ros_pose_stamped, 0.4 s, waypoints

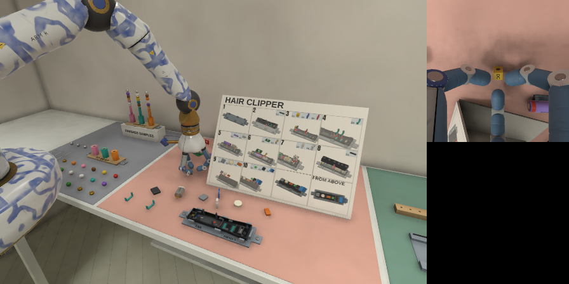R 531 -222 14, 1 0 -100, 100 -9 1, 21, tips 0 -19 133, 16 9 133, -16 9 133. Base. Camera -67 -596 467, 81 40 -44, 43 -90 -2
pose: {position: {x: 0.5314, y: -0.2218, z: 0.0138}, orientation: {x: 0.739, y: 0.673, z: 0.002, w: 0.005}}
gripper: {position: 0.0210}
thumb: {thumb_x: 0.0000, thumb_y: -0.0187, thumb_z: 0.1326}
index: {index_x: 0.0157, index_y: 0.0093, index_z: 0.1325}
middle: {middle_x: -0.0159, middle_y: 0.0094, middle_z: 0.1327}
base: {forward: 0.0000, left: 0.0000, turn_left: 0.000}

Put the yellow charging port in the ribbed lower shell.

pose: {position: {x: 0.5312, y: -0.2217, z: 0.0129}, orientation: {x: 0.739, y: 0.673, z: 0.002, w: 0.005}}
gripper: {position: 0.0113}
thumb: {thumb_x: 0.0000, thumb_y: -0.0137, thumb_z: 0.1326}
index: {index_x: 0.0117, index_y: 0.0063, index_z: 0.1325}
middle: {middle_x: -0.0120, middle_y: 0.0064, middle_z: 0.1327}
base: {forward: 0.0000, left: -0.0002, turn_left: 0.000}
